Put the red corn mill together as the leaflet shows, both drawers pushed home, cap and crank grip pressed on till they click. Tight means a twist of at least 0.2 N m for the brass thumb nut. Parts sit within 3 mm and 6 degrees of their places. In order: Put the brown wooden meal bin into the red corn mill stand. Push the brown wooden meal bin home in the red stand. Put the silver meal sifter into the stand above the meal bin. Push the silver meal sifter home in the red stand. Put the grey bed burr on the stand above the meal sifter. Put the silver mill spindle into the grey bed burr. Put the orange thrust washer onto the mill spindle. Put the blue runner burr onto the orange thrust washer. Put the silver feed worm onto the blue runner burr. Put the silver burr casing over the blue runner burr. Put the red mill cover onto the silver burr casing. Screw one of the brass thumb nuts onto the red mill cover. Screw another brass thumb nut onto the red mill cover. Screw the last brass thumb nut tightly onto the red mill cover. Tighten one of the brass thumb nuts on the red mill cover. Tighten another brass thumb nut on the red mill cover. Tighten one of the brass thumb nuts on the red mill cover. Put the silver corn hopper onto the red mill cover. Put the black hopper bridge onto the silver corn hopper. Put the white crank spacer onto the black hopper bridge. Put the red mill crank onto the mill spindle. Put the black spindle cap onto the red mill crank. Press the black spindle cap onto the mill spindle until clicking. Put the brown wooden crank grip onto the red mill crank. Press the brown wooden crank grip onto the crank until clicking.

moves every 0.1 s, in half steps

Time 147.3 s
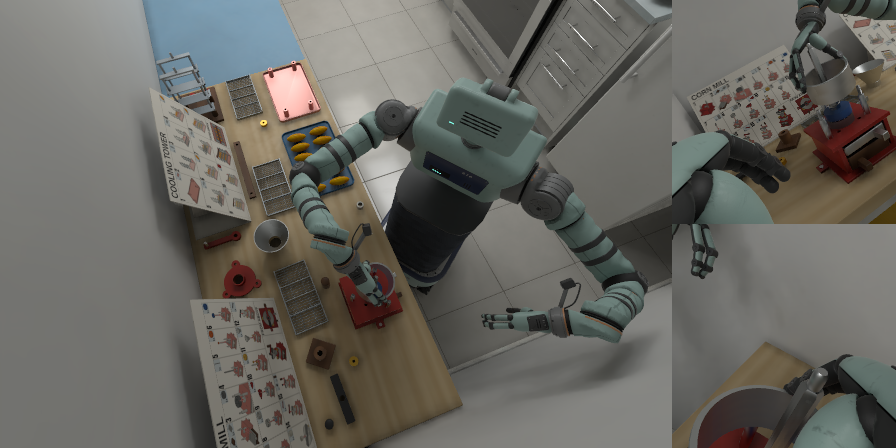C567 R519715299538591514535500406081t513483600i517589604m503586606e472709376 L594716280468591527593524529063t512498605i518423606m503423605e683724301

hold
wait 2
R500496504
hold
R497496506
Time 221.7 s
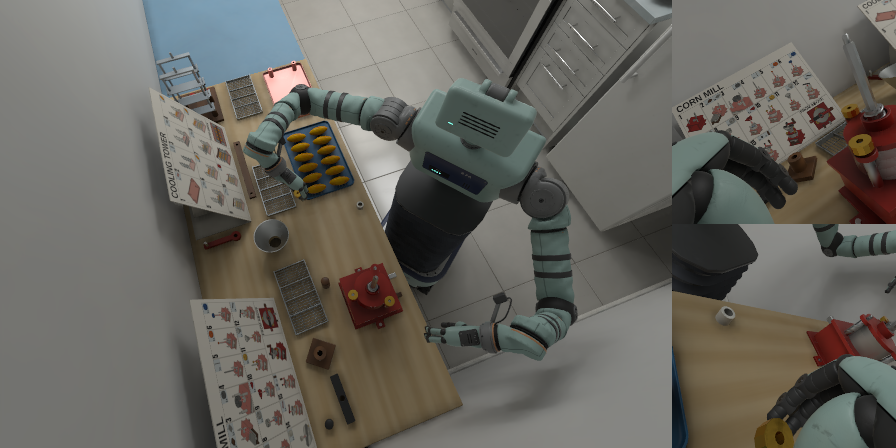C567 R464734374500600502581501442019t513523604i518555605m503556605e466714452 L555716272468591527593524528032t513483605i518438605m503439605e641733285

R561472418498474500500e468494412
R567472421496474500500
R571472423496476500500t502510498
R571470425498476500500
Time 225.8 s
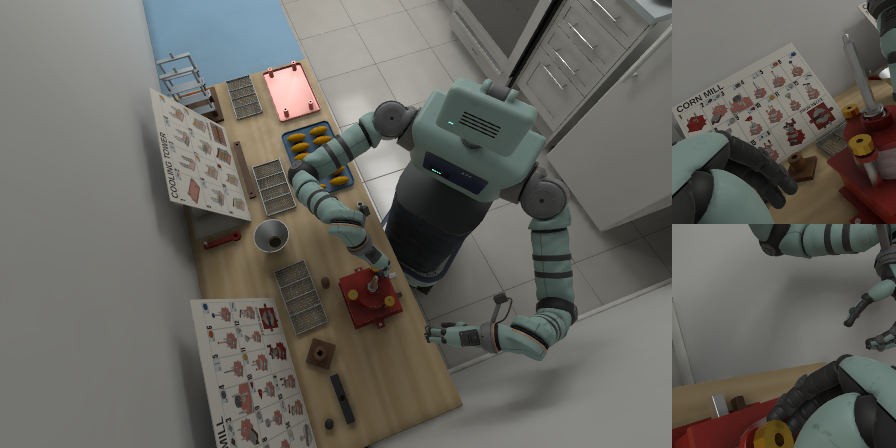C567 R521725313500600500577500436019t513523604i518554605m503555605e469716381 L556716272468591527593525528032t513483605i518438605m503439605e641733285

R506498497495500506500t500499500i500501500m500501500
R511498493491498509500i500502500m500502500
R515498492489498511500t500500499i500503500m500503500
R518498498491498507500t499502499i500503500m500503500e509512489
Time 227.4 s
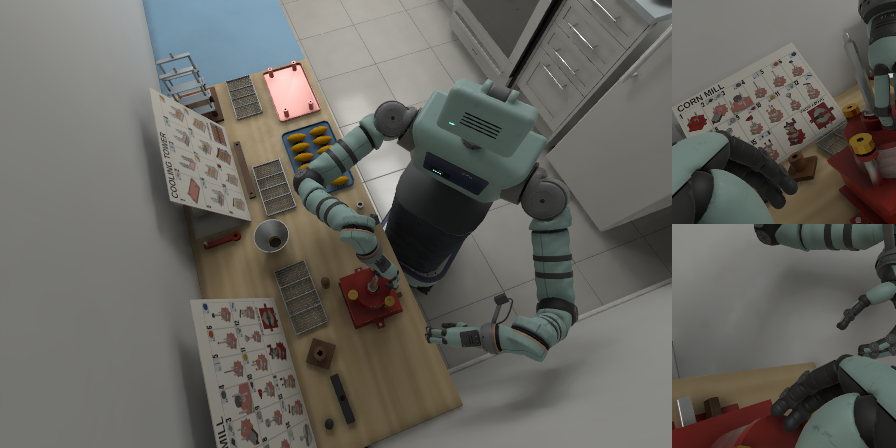C567 R524725306494599492577500436024t510526603i518563605m503562605e473716376 L556716271468591527593525528032t513483605i518438605m503439605e641733285

R485500525t500489501
R495500528t502488501
R505498529t506488502
R513496524t508492501
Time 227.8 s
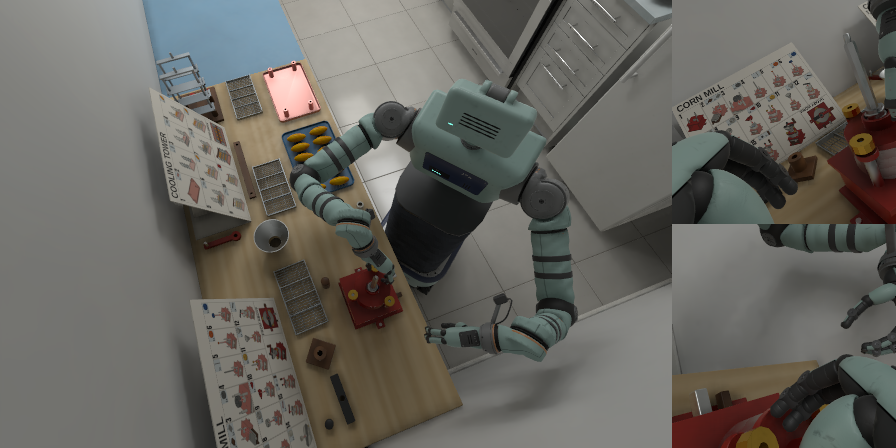C567 R522725310494599492577499436037t505513604i518563605m503562605e470716379 L556716272468591527593525528032t513483605i518438605m503439605e641733285

R520498516t510497501e505506494
R525498507t509501501e509508487
R525498497t506505500
R519498488t503506500
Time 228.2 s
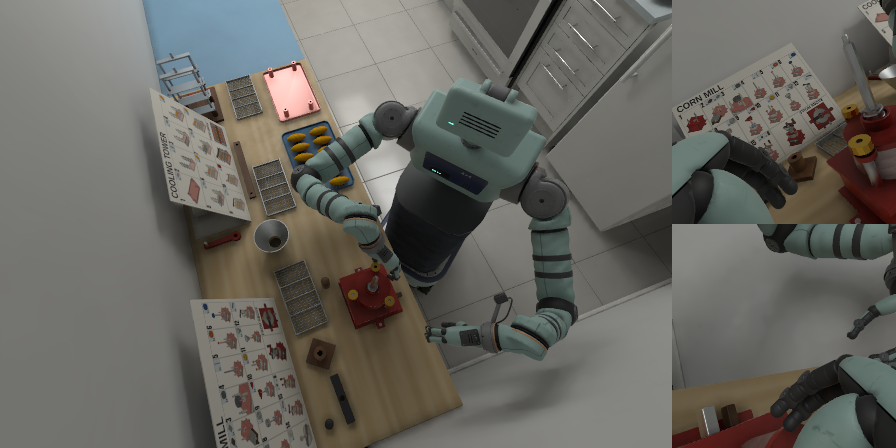C567 R527725312494599492577500436041t516509605i518563605m503562605e471717378 L556716272468591527593525528032t513483605i518438605m503439605e641733285

R512498483t500507500
R502498480t498507500
R496498479
R486498482t494506499
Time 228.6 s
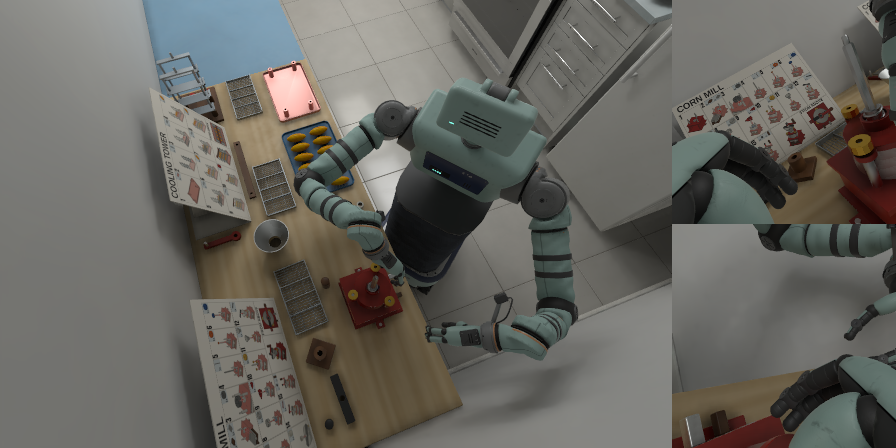C567 R529725308494599492577500436034t521516605i518563605m503562605e474717374 L556716272468591527593525528032t513483605i518438605m503439605e641733285

R477500487t493503499
R472500497t491499500
R471500507t489494501
R476500517t490490501
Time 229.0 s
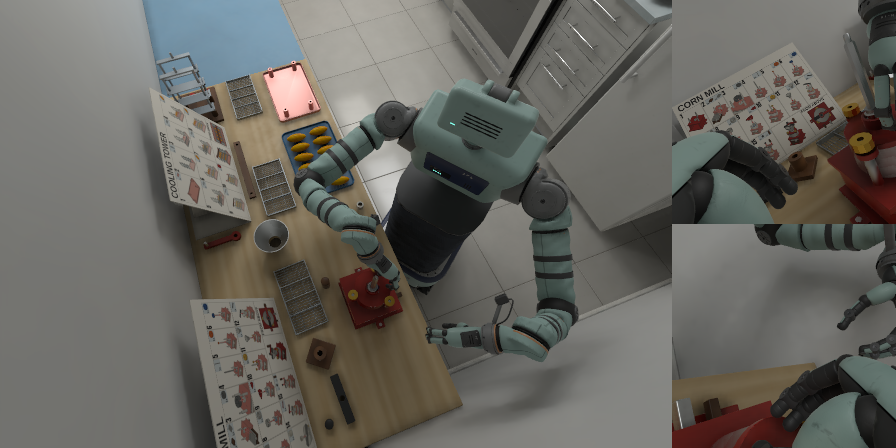C567 R525725306494599492577500436022t514528602i518563605m503562605e473716375 L556716271468591527593525528032t513483605i518438605m503439605e641733285

R483500526t493486502
R493500529t499484502
R503498528t503486502
R513498524t506491501
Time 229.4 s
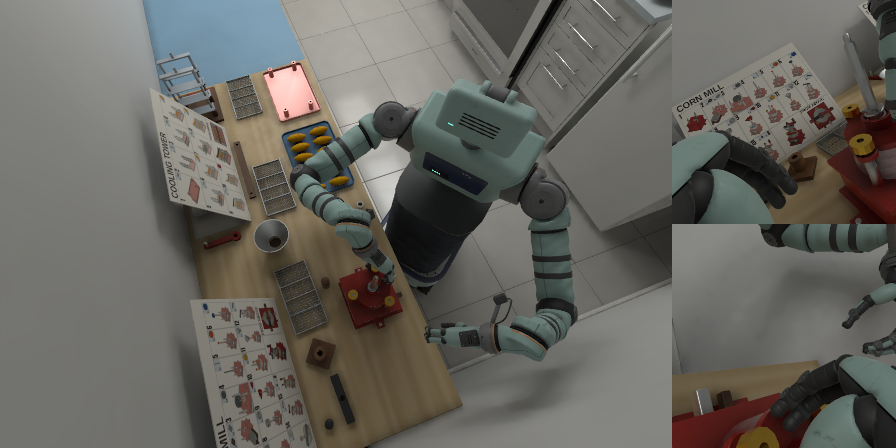C567 R522725310494599492577500437037t504513604i518563605m503562605e470717379 L555716272468591527593525528032t513483605i518438605m503439605e641733285

R520498516t508496501
R524498505t508500500
R523496496t507504500
R519496488t504507500
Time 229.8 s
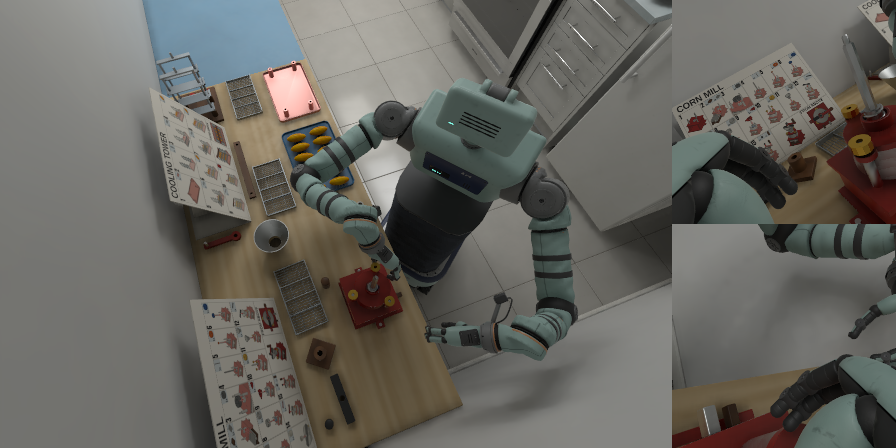C567 R527725312493599492577500437044t514506605i518563605m503562605e471716378 L556716272468591527593525528032t513483605i518438605m503439605e641733285

R514498483t501509500e517508478
R504498480t499511500
R494498477t496511499
R486498480t494510499
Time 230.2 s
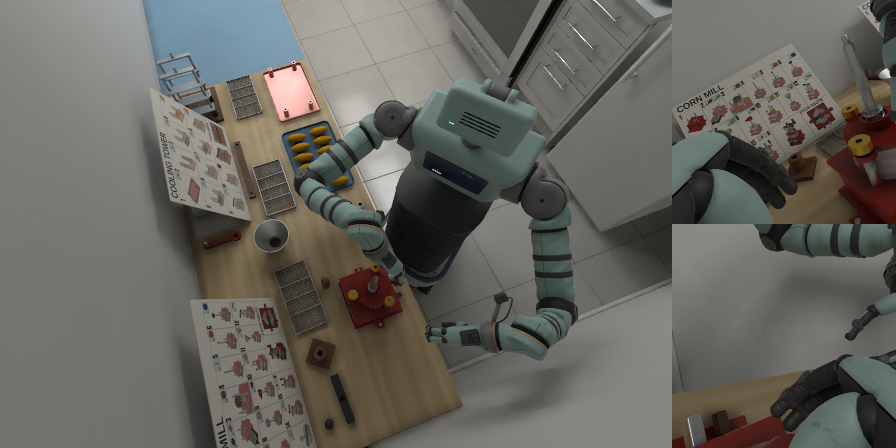C567 R529725308494599492577500436035t522515604i518563605m503562605e474717374 L556716272468591527593525528032t513483605i518438605m503439605e641733285

R477500487t490506499
R472500497t491500500
R471500507t490495501
R476500515t492491501
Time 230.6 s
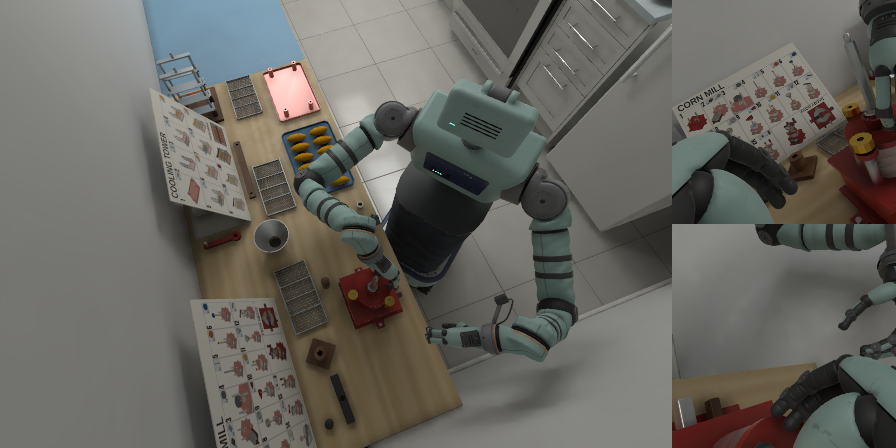C567 R525725306494599492577500436022t512528602i518563605m503562605e473717376 L556716271468591527593525528032t513483605i518438605m503439605e641733285

R481500524500500500500t495487502
R486498535509500493500t500486502
R487496541516500486500t503487502
R493496527511500489500t507491501
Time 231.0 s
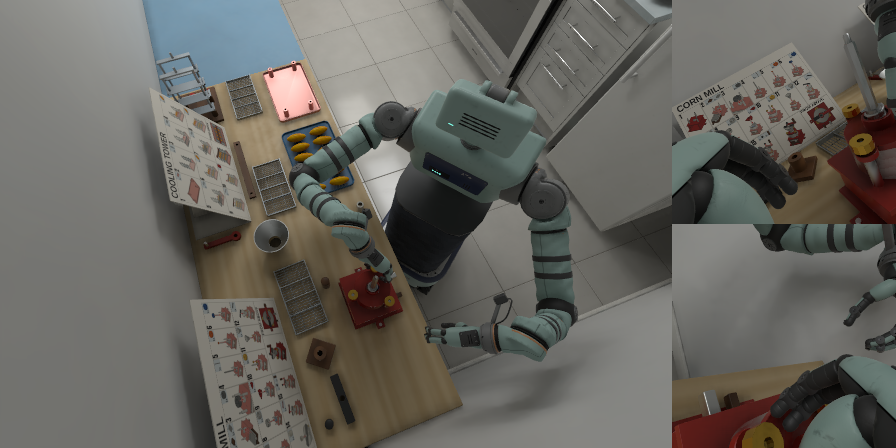C567 R521725312499600498577500436035t507515604i518563605m503562605e470716381 L556716272468591527593525528032t513483605i518438605m503439605e641733285

R499496510t506498501
Rt504503500
hold
hold
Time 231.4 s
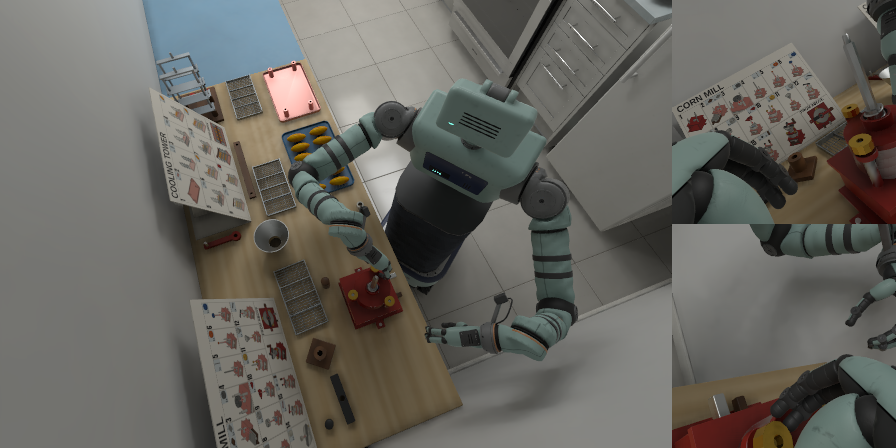C567 R521725313500600500577500436036t512514605i518563605m503562605e469716381 L556716272468591527593525528032t513483605i518438605m503439605e641733285

Rt501502500
R500498504
hold
R500498502
R500498502
hold
